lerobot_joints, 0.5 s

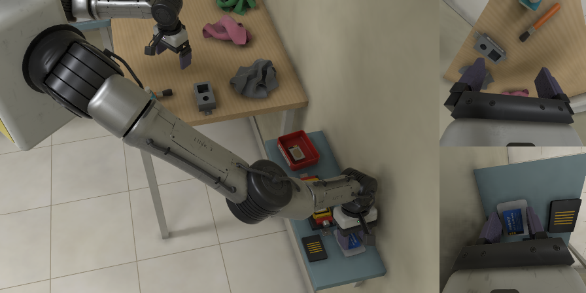R joints 26 53 -44 46 51 -67 -64, 392 -675 36, -18 -29 -94, -85 53 0, 48. L joints 45 18 -65 94 48 -98 63, 477 48 187, 0 0 -100, 0 100 0, 94. Torso joints 545. Base. Camera -227 -784 1133, 45 41 -79, 66 -75 -2
{"right_j1.pos": 26.1, "right_j2.pos": 52.7, "right_j3.pos": -44.4, "right_j4.pos": 46.4, "right_j5.pos": 50.9, "right_j6.pos": -66.5, "right_j7.pos": -64.3, "right_grip.pos": 51, "left_j1.pos": 44.9, "left_j2.pos": 18.3, "left_j3.pos": -64.9, "left_j4.pos": 93.8, "left_j5.pos": 47.9, "left_j6.pos": -98.2, "left_j7.pos": 62.6, "left_grip.pos": 100, "t1.pos": 544.9, "forward.pos": 0.0, "left.pos": 0.0, "turn_left.pos": 0.0}

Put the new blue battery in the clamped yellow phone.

{"right_j1.pos": 26.6, "right_j2.pos": 52.0, "right_j3.pos": -44.5, "right_j4.pos": 44.9, "right_j5.pos": 50.7, "right_j6.pos": -66.0, "right_j7.pos": -65.0, "right_grip.pos": 29, "left_j1.pos": 44.9, "left_j2.pos": 18.3, "left_j3.pos": -64.9, "left_j4.pos": 93.8, "left_j5.pos": 47.9, "left_j6.pos": -98.2, "left_j7.pos": 62.6, "left_grip.pos": 100, "t1.pos": 544.9, "forward.pos": 0.0, "left.pos": 0.1, "turn_left.pos": 0.0}
